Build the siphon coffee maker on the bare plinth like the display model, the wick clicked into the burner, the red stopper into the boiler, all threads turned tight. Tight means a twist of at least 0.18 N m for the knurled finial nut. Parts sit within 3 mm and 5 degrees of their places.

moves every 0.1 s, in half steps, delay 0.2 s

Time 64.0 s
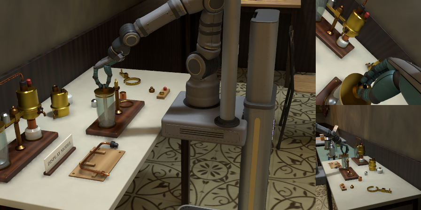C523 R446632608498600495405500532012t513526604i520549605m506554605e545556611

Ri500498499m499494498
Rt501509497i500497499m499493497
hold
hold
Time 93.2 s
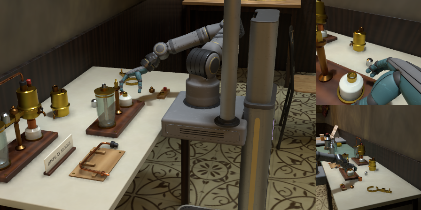C523 R469659667486584449403498525068t513499605i521579605m505580605e576599676

R598496586543476490500
R598504582544476493500
R595510578544478493500
R584518564541478494500
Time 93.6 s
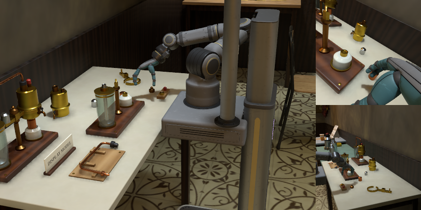C523 R482658679494594466401499513068t513499605i520579605m505580605e583600671

R571522551536480495500
R548526533529484496500
R531524518521488499500
R514518507514494498500
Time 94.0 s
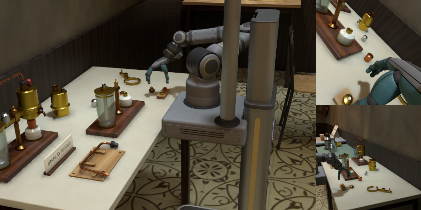C523 R497662691499599489400499500068t513499605i520579605m505580605e591603662

R504510502507496499500
hold
hold
hold
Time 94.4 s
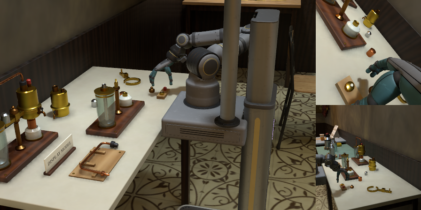C523 R499664692500600495400500497068t513499605i520579605m505580605e592603661

hold
hold
hold
R497502501
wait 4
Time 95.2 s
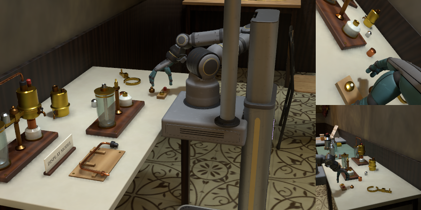C523 R499664692500600495400500497068t513499605i520579605m505580605e592603661

R498512495t500505500i499495500m500494500
R499524488t500510500i499489500m500489500
R497536483t500511500i500489500m500488500e502510501
R498540481t500509500i500496500m500495500
R497538483t500503500i500497500m500497500
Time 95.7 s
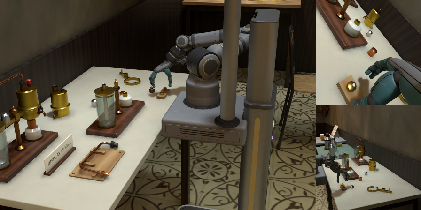C523 R499666691500600495400500497055t513505605i520572606m505573605e592604661

R498532486t500503500
R497522492i500497500m500497500
Rt500501500i500499500m500499500
Rt500504500i500498500m500498500
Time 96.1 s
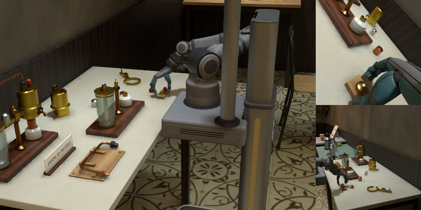C523 R499672689500600495400500497045t513511605i520568606m505568605e592605661

Rt500500499i500500499m500501500
Ri500500499
Rt500498500i500501500m500501500
Rt500506500i500494500m500494500
Rt500512501i500489501m500488500
Rt500512500i500488500m500488500
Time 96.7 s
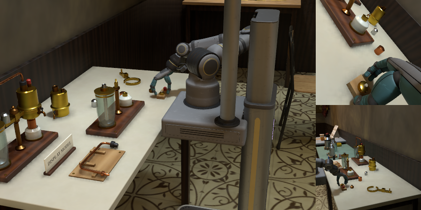C523 R498673688500600495400500497043t513512604i520567605m505567605e592605662

Rt500511500i500488500m500488500
Rt500500499i500500499m500499499
Rt501504498i500500499m500497498
Rt501505498i499501499m500497497
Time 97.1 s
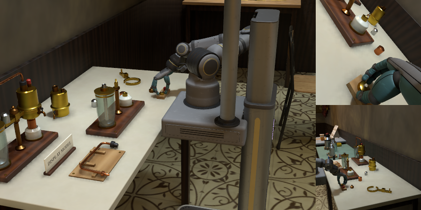C523 R498673688500600495400500497019t513524605i520554605m505558607e592605662

Rt501506498i499498499m500495498
R500494500t500506499
R500484500i500497500m500494498
R498470499t500508498i500496500m500492498
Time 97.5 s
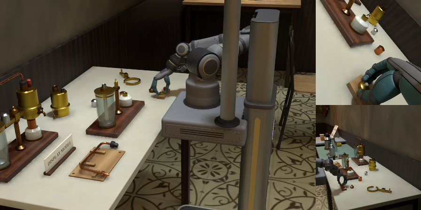C523 R498673688500600495400500497018t513526603i519555604m505559605e592605662

R495460497500496500500t501507498i500494499
R484448488502490501500t501508498
R466436474504480500500i499494499m500496499
R443428456506472501500t501509498e475486528
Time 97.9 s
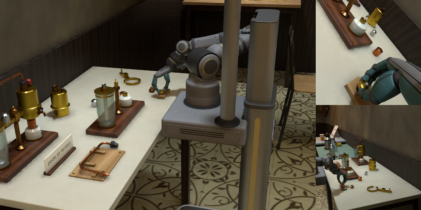C523 R498670688500600495400500497015t513527603i520554605m506554604e592604661

R421430439506468501500m499495499
R406438424506468501500t501510497i499493498
R397448415505470503500t501511497
R392460411504474502500t501510497
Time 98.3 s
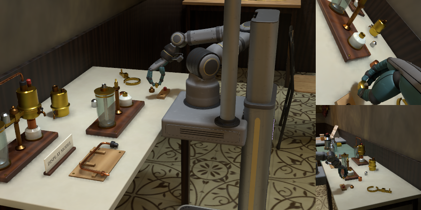C523 R490658681500600498402500482014t513527604i519554605m505554605e587600666

R391470410504480502500t501512496i499493498m500495498
R395480415504484502500t502514496i499492498m500494498
R405492422501488503500t502515495i499491497m500493497e400458540
R424504438501492503500e414470529
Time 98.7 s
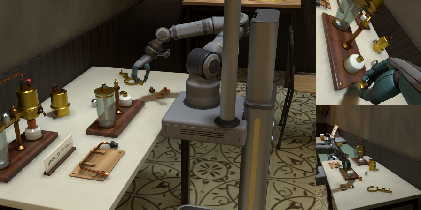C523 R473652667500600501405501469014t513527604i519553605m505553605e572592675

R444514455499494502500t502516495i499490497e434480521
R466518474
R482512487t501511497i499493498m500495499
hold
